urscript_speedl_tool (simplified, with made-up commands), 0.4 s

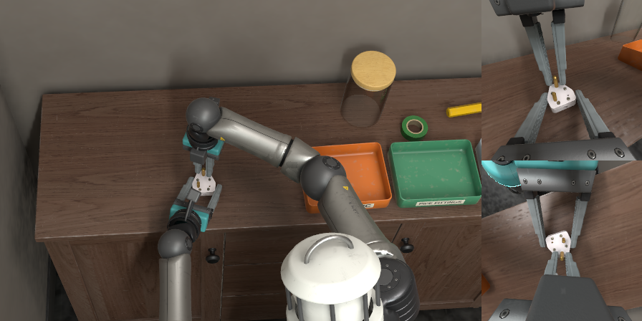R -19 1587 857, 1 100 0, -94 1 33, 15. L -18 1615 830, 24 47 85, 96 0 -27, 55. Camera 1631, 4 87 49, 100 -4 0

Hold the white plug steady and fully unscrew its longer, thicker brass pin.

right: speedl(in_tool([0.000, 0.001, 0.000, 0.00, 0.01, 2.08]), a=5)
right: rq_move(208)
left: speedl(in_tool([0.000, 0.000, 0.000, 0.00, 0.00, 0.00]), a=5)
left: rq_move(113)
